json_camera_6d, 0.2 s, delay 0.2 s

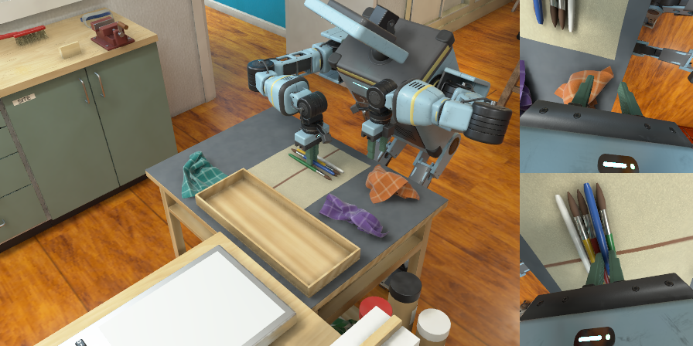R 172 -44 1679, 6 78 62, -76 44 -48, 11. L 369 -68 1608, 6 78 62, 76 -44 47, 45. Base. Camera 1890, -6 -79 -62
{"right": {"position": [0.172, -0.044, 1.679], "rotation": [0.647, 0.443, -0.620, -0.760, 0.438, -0.480], "gripper": 0.011}, "left": {"position": [0.369, -0.068, 1.608], "rotation": [-0.643, -0.442, 0.625, 0.763, -0.439, 0.475], "gripper": 0.045}, "base": [0.000, 0.000, 0.000]}

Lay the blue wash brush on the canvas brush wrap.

{"right": {"position": [0.172, -0.042, 1.681], "rotation": [0.646, 0.444, -0.621, -0.761, 0.437, -0.478], "gripper": 0.008}, "left": {"position": [0.369, -0.068, 1.608], "rotation": [-0.643, -0.442, 0.625, 0.763, -0.439, 0.475], "gripper": 0.045}, "base": [0.000, 0.000, 0.000]}
